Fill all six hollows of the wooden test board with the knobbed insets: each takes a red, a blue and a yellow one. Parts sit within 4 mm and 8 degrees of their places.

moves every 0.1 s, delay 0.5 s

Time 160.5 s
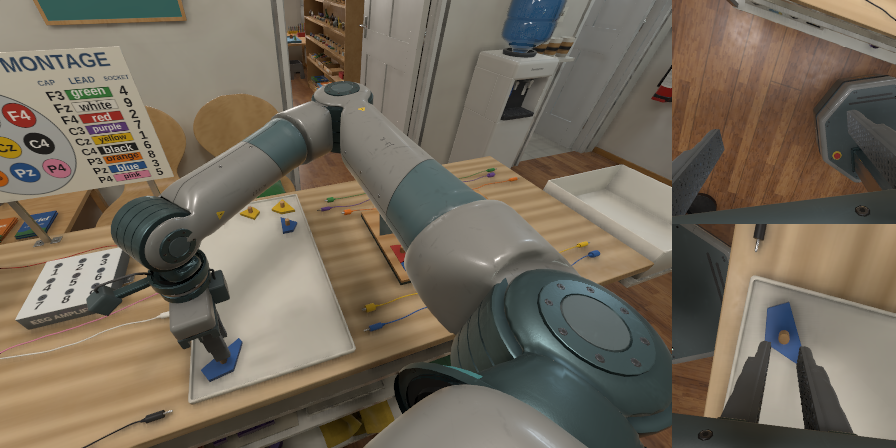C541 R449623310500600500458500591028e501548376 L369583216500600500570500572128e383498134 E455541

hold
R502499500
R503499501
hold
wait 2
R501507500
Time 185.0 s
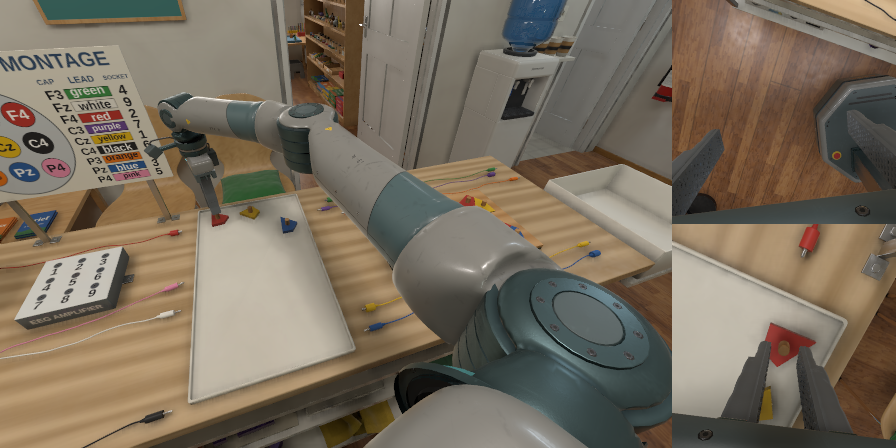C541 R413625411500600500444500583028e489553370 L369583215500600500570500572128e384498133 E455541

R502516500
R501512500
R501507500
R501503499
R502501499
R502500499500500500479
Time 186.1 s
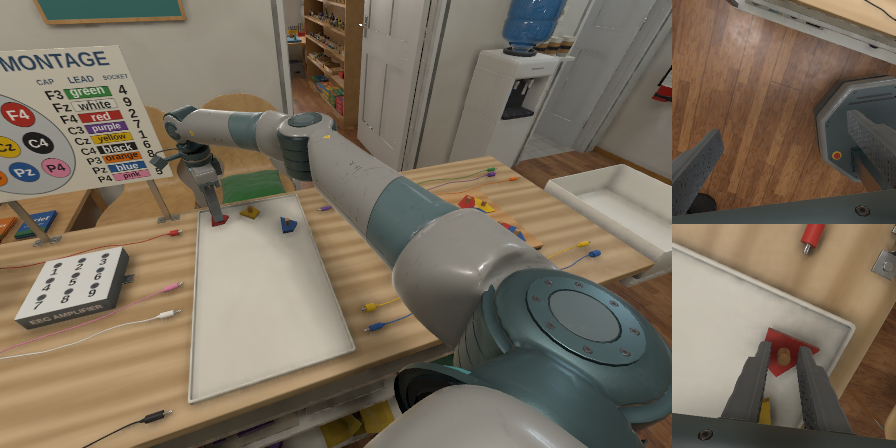C541 R413632411500600500444500583028e488557370 L369583215500600500570500572128e384498133 E455541

R503488500
R508477500
R517469499500502500500
R533466498500504500500e539477517
R550470498500505500500
R562478498499506500500
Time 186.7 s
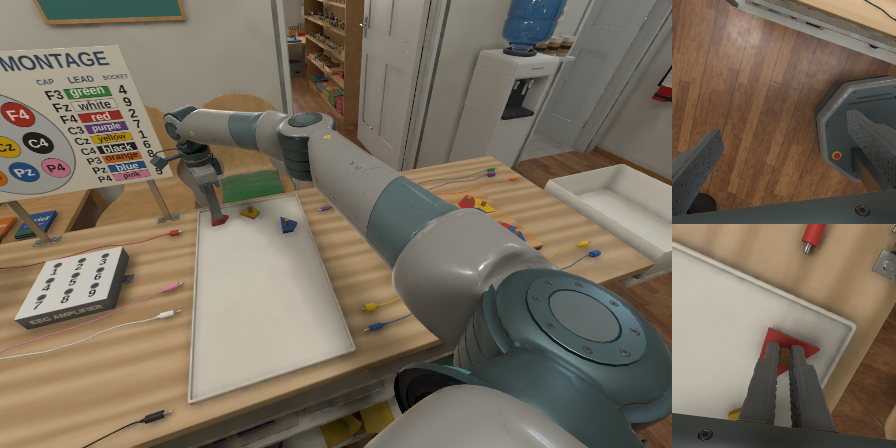C541 R414631411500600500444500583012e489556370 L369583215500600500570500572128e384498133 E455541

R568486498499507500500
R569492498499507500500
R569496498499507500500
R569498498499507500500
R570499498499508500500
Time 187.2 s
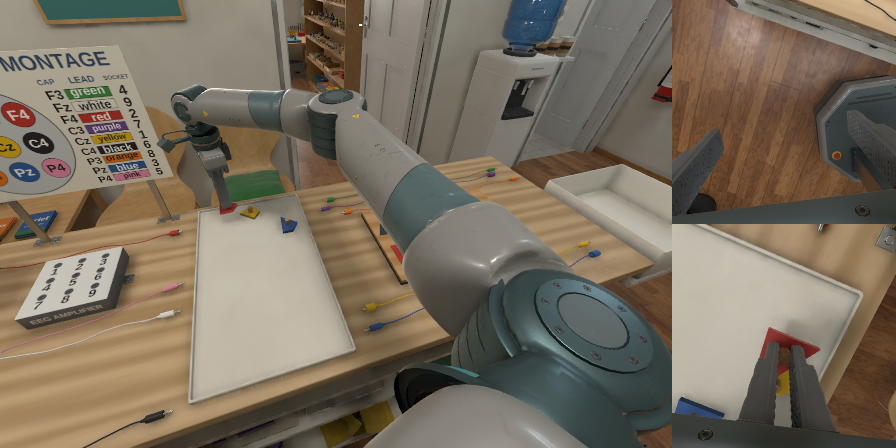C541 R427619411500600501448499586012e507548378 L369583215500600500570500572128e384498133 E455541

R570500498499508499500
R570500498499508499500
R570500498499507499500
R569499498499507500500
R569499497499507500500
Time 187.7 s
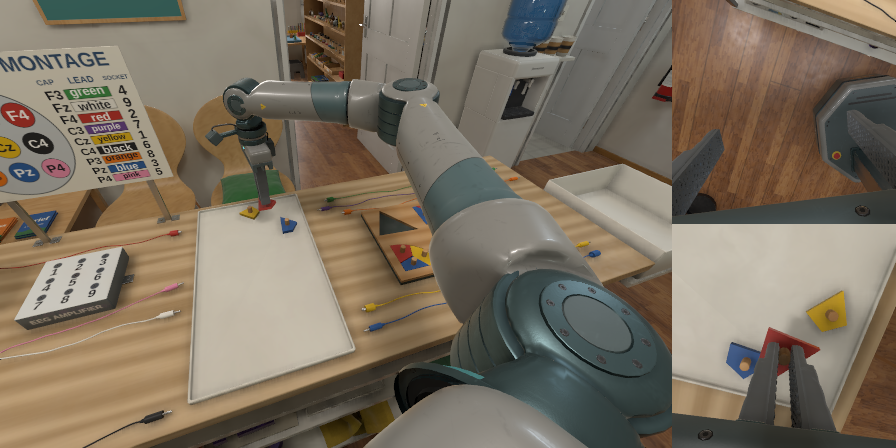C541 R459617410499600501459499591012e537547383 L369583215500600500570500572128e383498133 E455541

R569499497499507500500
R569499498499507500500e557500481
R569499498500507499500e555502479
R568500498500507499500e552503477
R568503497500507499500
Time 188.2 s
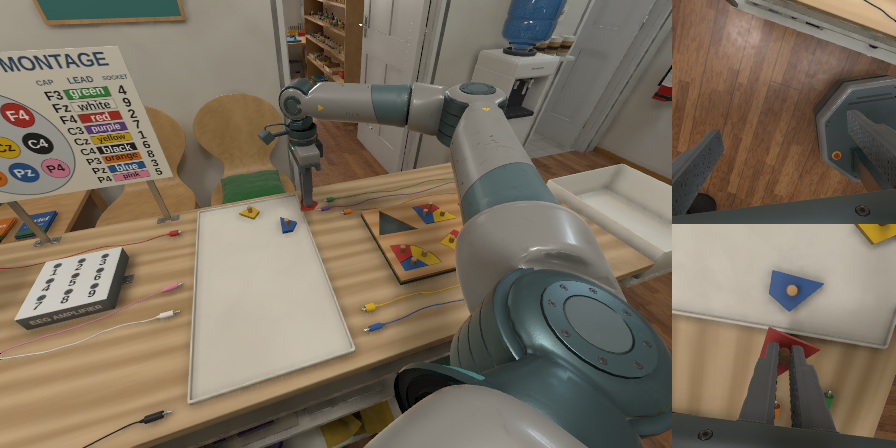C541 R484617410500600500467499595012e565548380 L369583215500600500570500572128e383498133 E455541

R567506497500507500500
R564510497500506500500
R553515498500505500500
R539519499
R523519499
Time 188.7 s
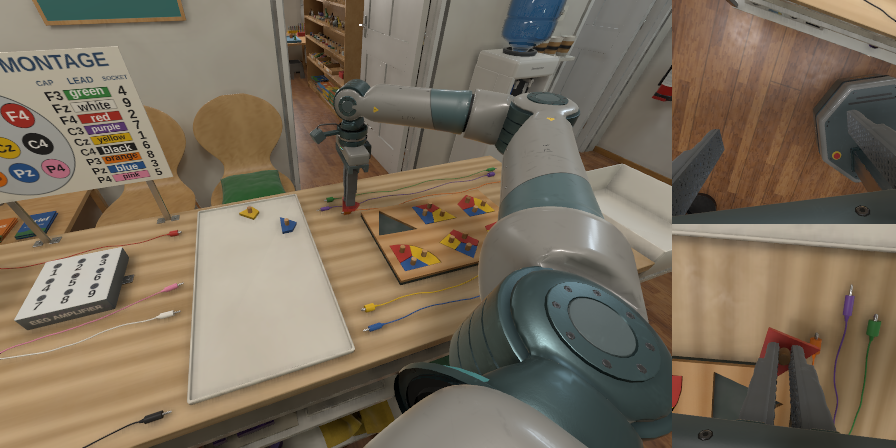C541 R513618410500600500477500597012e589550371 L369583215500600500570500572128e383498133 E455541

R511516499
R504509499
hold
hold
hold
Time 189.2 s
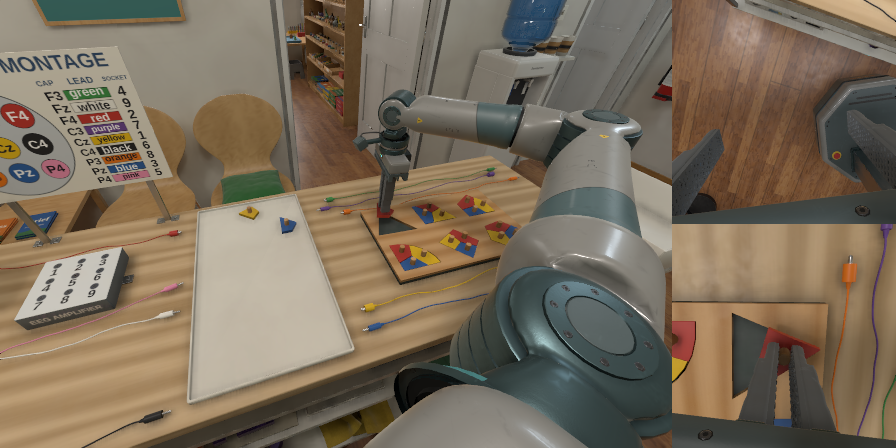C541 R533624410500600500483500599012e603553362 L368583216500600500570500572128e382498134 E455541

hold
R500499499
hold
R498499499
hold
hold
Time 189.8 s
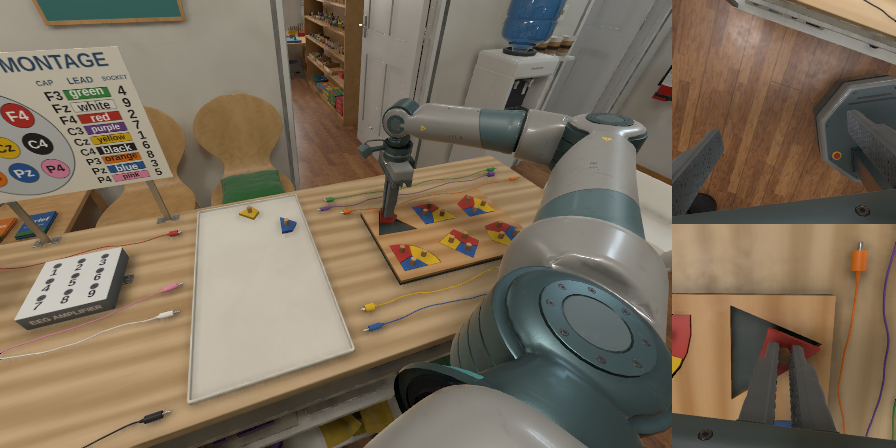C541 R534627410500600500484500599012e604553361 L368583216500600500570500572128e383498133 E455541

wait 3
R501500499500501500500
R501502499
R501504499
R501505499
R501505499
R500504500
R499504501
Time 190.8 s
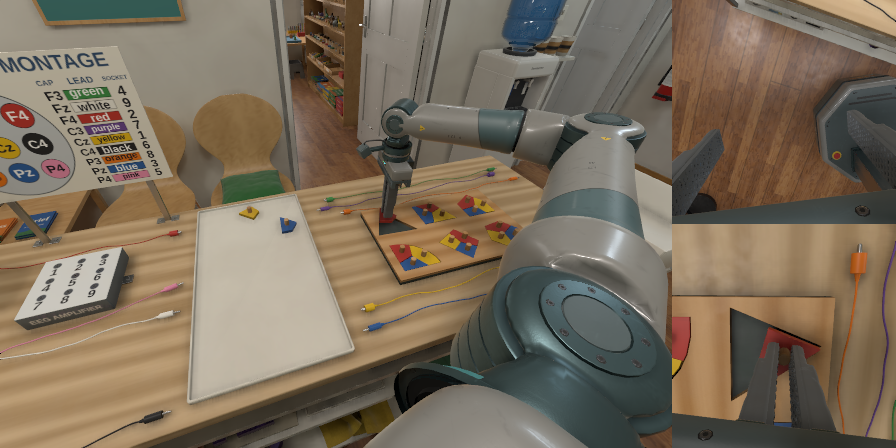C541 R534627410500600500484500599012e604553361 L368583216500600500570500572128e383498133 E455541

R499503502
R499503502
hold
hold
hold
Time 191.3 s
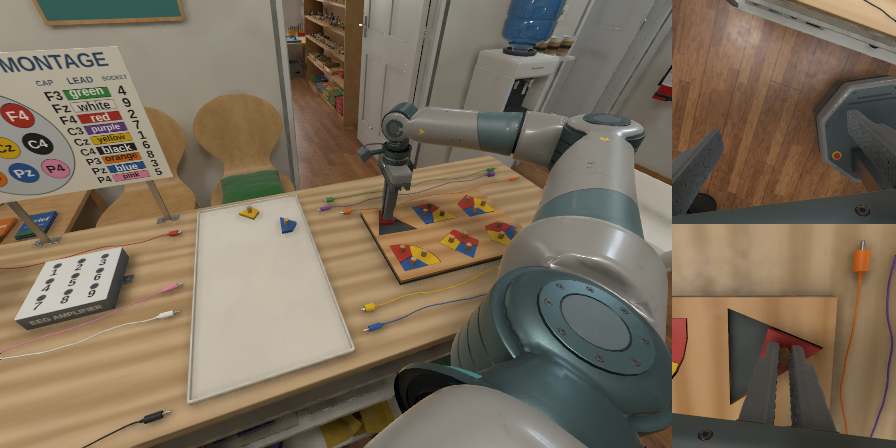C541 R534630410500600500484500599012e603553362 L368583216500600500570500572128e383498133 E455541

hold
R500501500500500500516
hold
hold
hold
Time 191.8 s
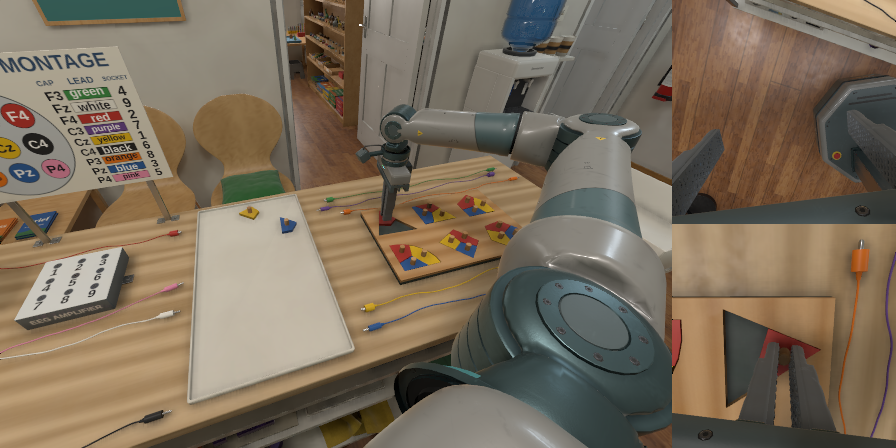C541 R534631411500600500484500599012e603554362 L368583216500600500570500572128e383498134 E455541

R500495498
R500490498
R496482498
R488472498
R473468497
R455470496
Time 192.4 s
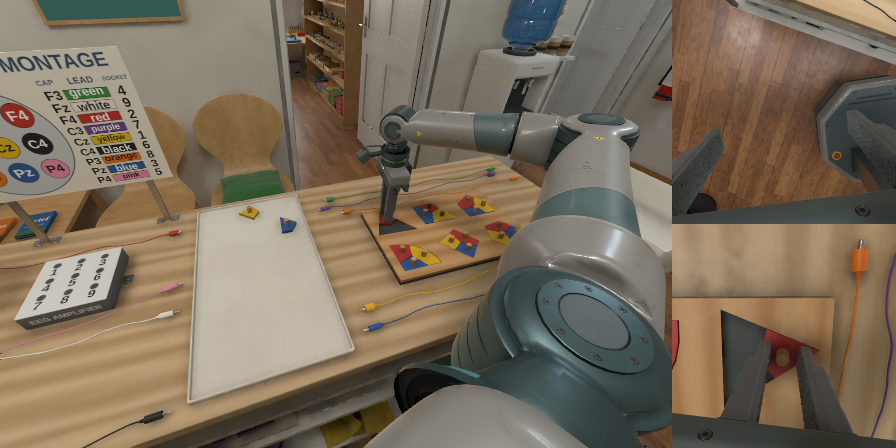C541 R534631411500600500484500599028e603554362 L368583216500600500570500572128e383498133 E455541

R441478495500499500500e458490526
R433485495e450489529
R430491494e444488529
R429495493500499500500e442493527
R428498493e438494525
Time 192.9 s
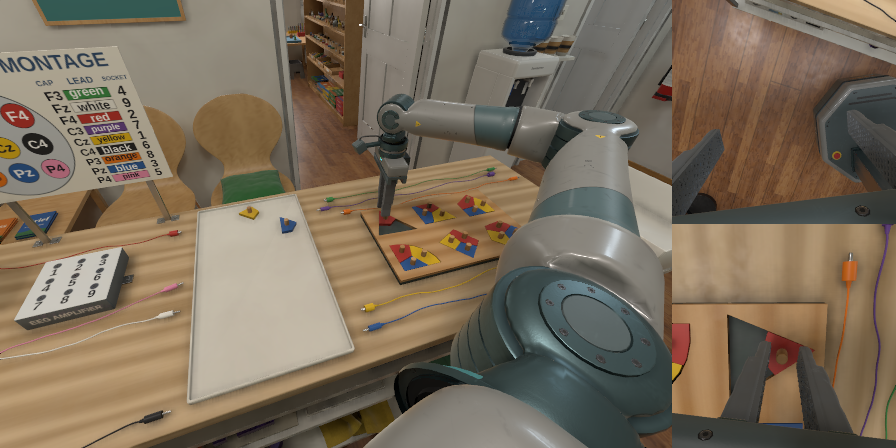C541 R528622410500600500484500599028e598552365 L368583216500600500570500572128e382498134 E455541

R428500494
R429503494
R430505494
R437509494
R449513495
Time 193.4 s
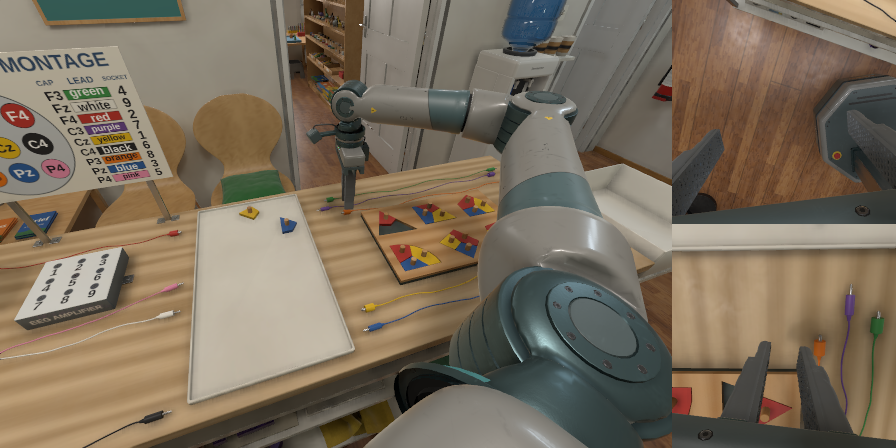C541 R500618408500600500483500599028e576548376 L368583215500600500570500572128e383498133 E455541

R464516497
R480515498501499501500
R491512499
hold
hold
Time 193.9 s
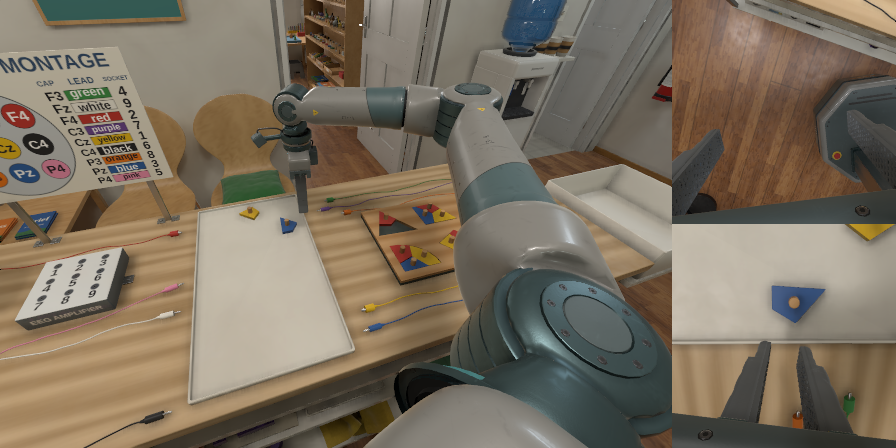C541 R471620406501600500483500599028e551549382 L369583215500600500570500572128e383498133 E455541

hold
hold
hold
hold
R502499500
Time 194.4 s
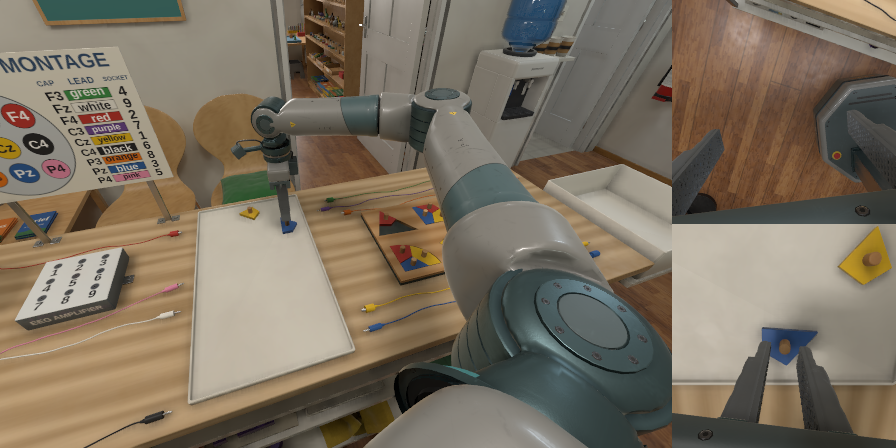C541 R464626405500600500482500598028e546551383 L369583215500600500570500572128e383498133 E455541

hold
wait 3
R501506499
R501512500
R501516500
R501516500e496505501
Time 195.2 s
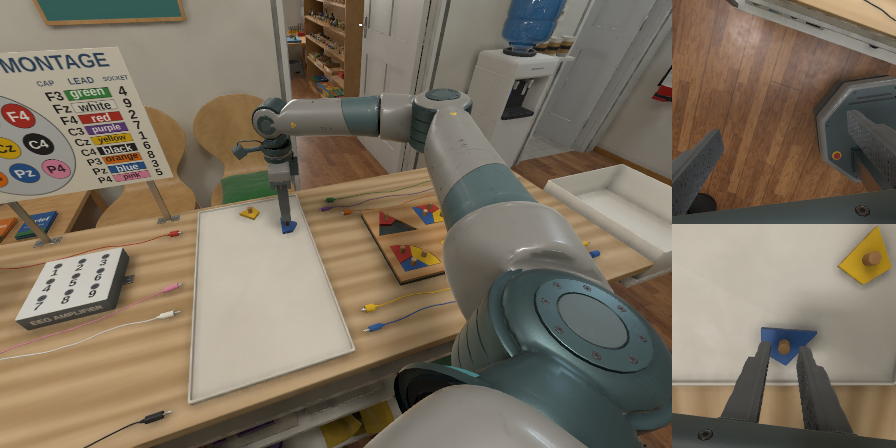C541 R464626405500600500482500598028e546551383 L369583215500600500570500572128e383498133 E455541

R500512499e496503501
R500508499500500500500e496502501
Re497502500
R501501499500500500479
hold
hold
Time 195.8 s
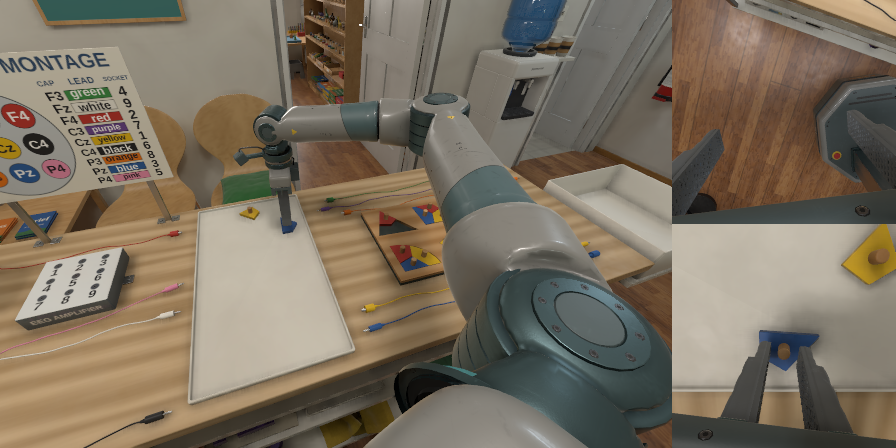C541 R464631405500600500482500598028e546553383 L369583215500600500570500572128e383498133 E455541

R501499500
R501498500
R501495500
R501491499500501500500
R503483499500504500500
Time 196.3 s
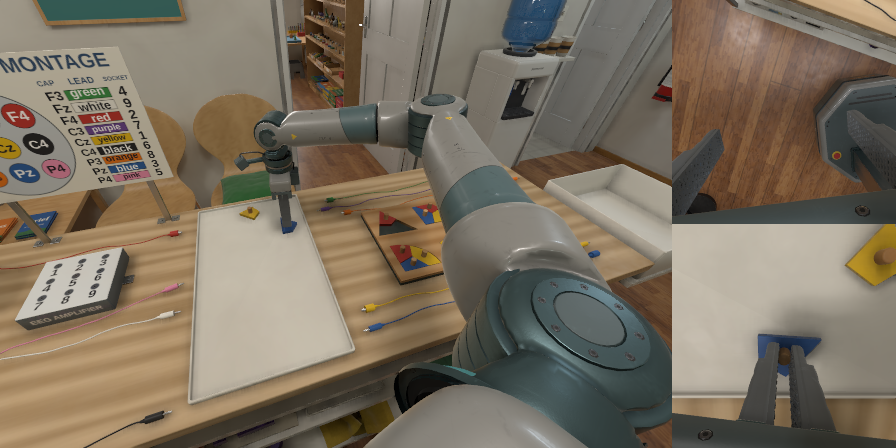C541 R464633405500600500482500598012e546553383 L369583215500600500570500572128e383498133 E455541

R507476499500510500500
R517471499500520500500
R528471498500529500500
R537476498500536500500
R543482497499539500500
R546488497499541500500e539496492
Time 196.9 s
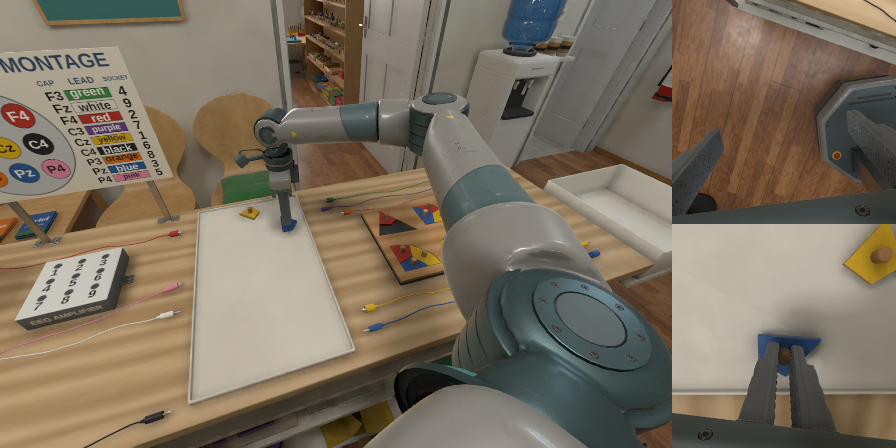C541 R465629405500600500484500599012e547551383 L369583215500600500570500572128e383498133 E455541

R547491497499542500500e541496490
R547495497500542500500
R547496497500542500500
R548498497500541499500
R548498497500541499500
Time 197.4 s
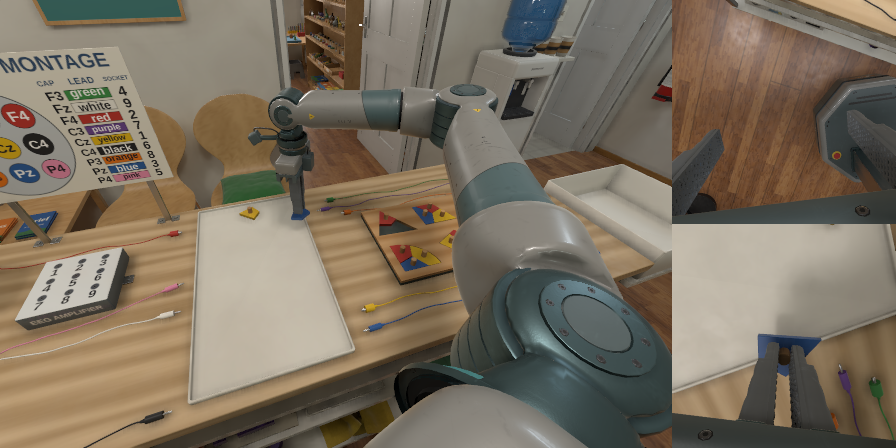C541 R479619405500600500535500594012e561548381 L369583215500600500570500572128e383498133 E455541

R548499497500541500500
R547499497500542500500
R548499497499542500500
R548500497499542500500
R548500497500541500500
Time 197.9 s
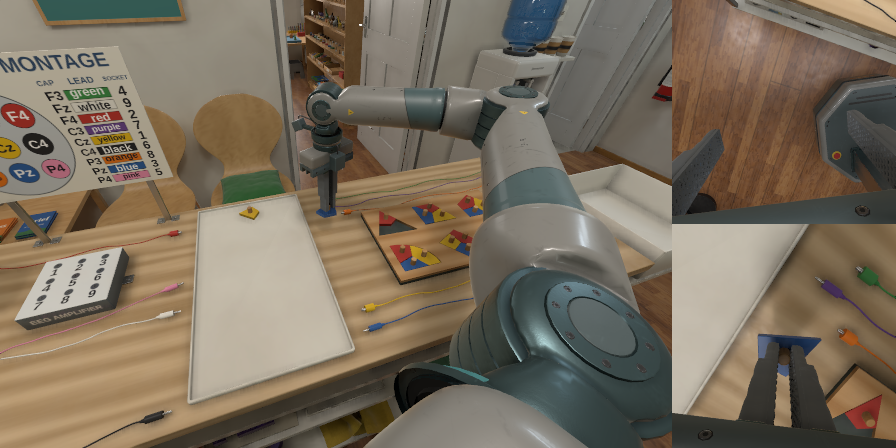C541 R497617404500600500579500561012e579548375 L369583215500600500570500572128e383498133 E455541

R547501497500541499500
R547502497500541499500
R547505497500541500500
R546509497500538500500
R542512497500534500500
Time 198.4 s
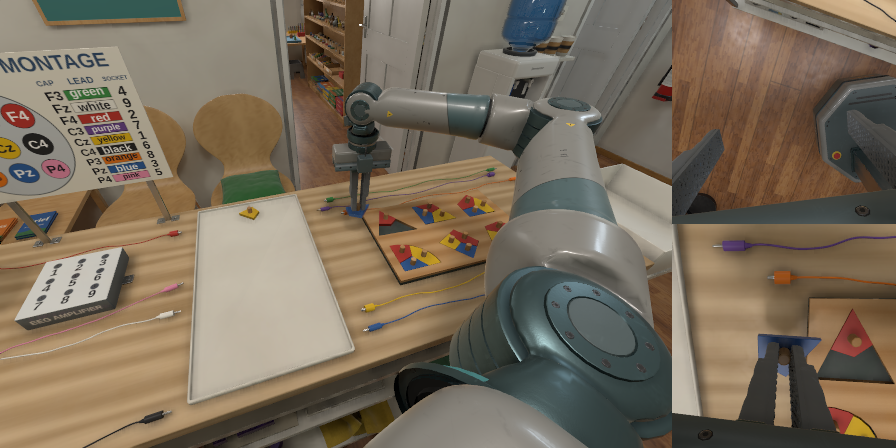C541 R517618404500600500600500505012e596551367 L369583215500600500570500572128e383498133 E455541

R533516498500526499500
R524518498500518499500
R513516499
R506512499
hold
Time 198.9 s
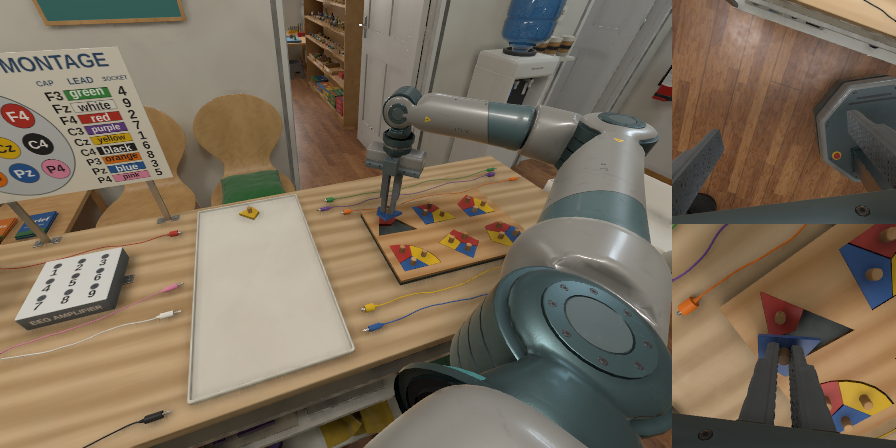C541 R536620403500600500586500449012e610553357 L368583216500600500570500572128e382498134 E455541

hold
hold
hold
R500499499
hold
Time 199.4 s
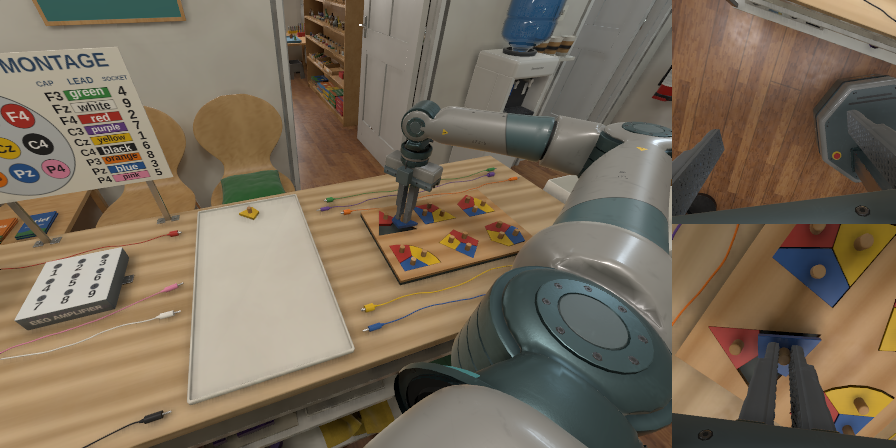C541 R544627403501600500574499432012e613554354 L368583216500600500570500572128e382498134 E455541

R500499498
hold
hold
R500499499
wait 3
R499500499
R499502499
R500504499
R500505499
R500505499
R501505499
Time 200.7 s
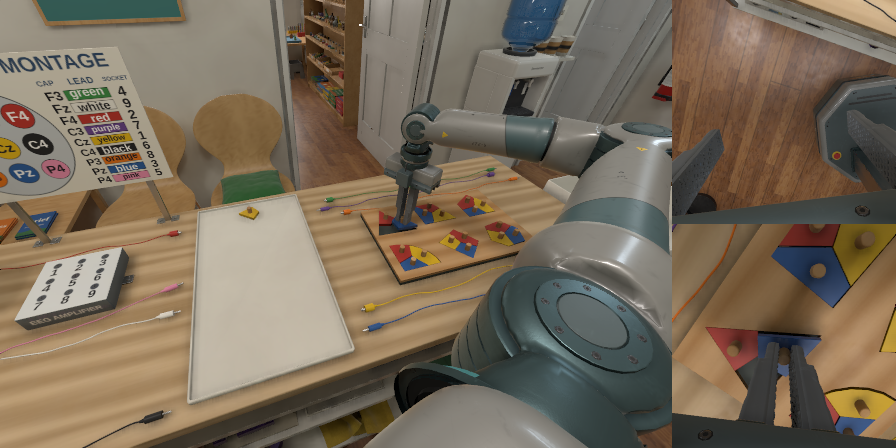C541 R544627403500600500574500432012e613554354 L368583216500600500570500572128e382498134 E455541

R502504499500501501500
R503504499
R502503499
R502502499
hold
